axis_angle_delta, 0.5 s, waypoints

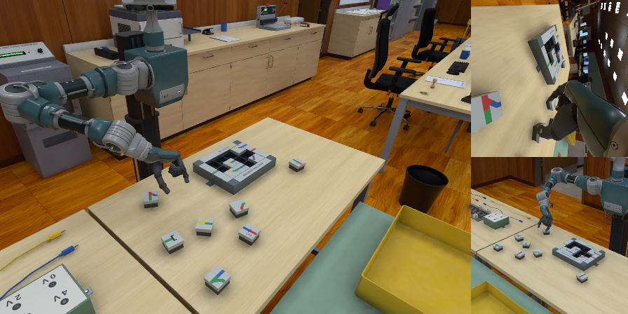R 459 -299 945, 59 -5 -81, 8 100 0, 40, tips 15 9 124, 15 84 125, 6 44 74, -10 40 66, -21 39 59. Base. Camera 1042 -794 1515, -50 69 -53, 79 61 4

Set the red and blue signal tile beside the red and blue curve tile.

position: 9.3 1.8 -1.1; rotation: -0.01 -0.04 -1.00 31.1; gripper: 3.9; thumb: 0.0 0.1 0.0; index: 0.0 -0.1 0.0; middle: 0.0 0.0 0.0; ring: 0.0 0.0 0.0; little: 0.0 0.0 0.0
base: 0.0 0.0 0.0
